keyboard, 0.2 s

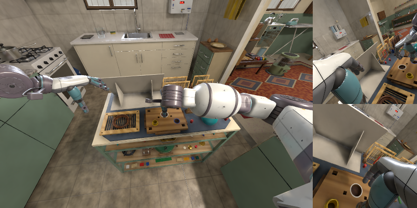R 54 496 430, -1 100 2, 14 -2 99, 56, tips 21 20 153, 30 96 155, 6 97 155. L -297 349 378, 26 95 14, -46 25 -85, 119, tips 21 14 152, 30 -130 154, 6 -130 154. Base. Head -14 46. Camera 628, 0 72 70, 100 0 0

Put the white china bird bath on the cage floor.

R> d38 r20 w17 x1
